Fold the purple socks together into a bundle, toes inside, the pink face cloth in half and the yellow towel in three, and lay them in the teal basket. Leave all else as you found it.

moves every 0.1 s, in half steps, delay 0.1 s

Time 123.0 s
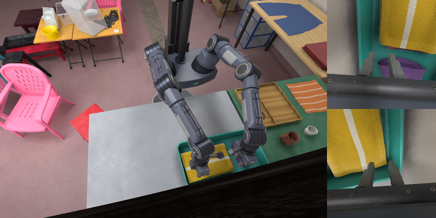C560 R542708282506597477521476405028e501639365 L595708295505597478479523595028e600639386

R487410565500500500508 L485410564500500500508e536402548
R480422586e438392542 L483424586e540396561
R477438596e438404551 L481438598500500500510
R477452605e443412558 L479452606
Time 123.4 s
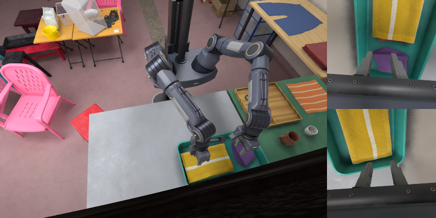C560 R538692298506597476520475405036e489617374 L592692311505597477479523595038e607617399

R476462607500500500504 L476462607
R479472602 L477472601
R482482587 L480482586
R489492555 L488492554
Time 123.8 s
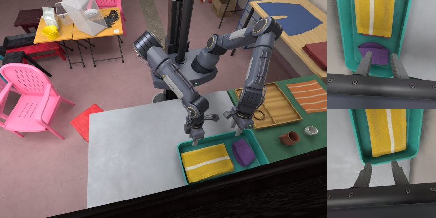C560 R534686318506597475520475405040e480602386 L588686331505597477479523595038e610602413

L496496521502500501503
L499500502
hold
hold
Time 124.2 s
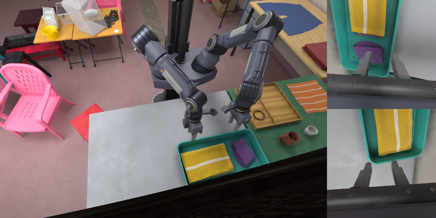C560 R533686320506597476520475405040e479601388 L587686333504597478479522595041e611601415

hold
hold
R499498502
hold
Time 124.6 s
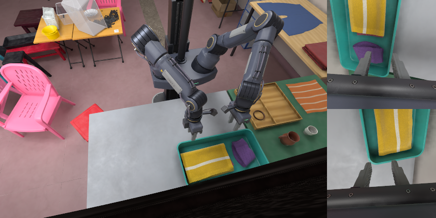C560 R533686320506597476520475405040e479601388 L587686333504597478479522595041e611601415

hold
hold
L499498502
hold
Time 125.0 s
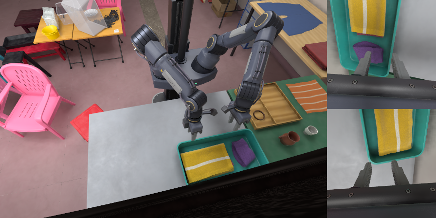C560 R533686320506597476520475405040e479601388 L587686333504597478479522595041e611601415

hold
hold
L499498502
done
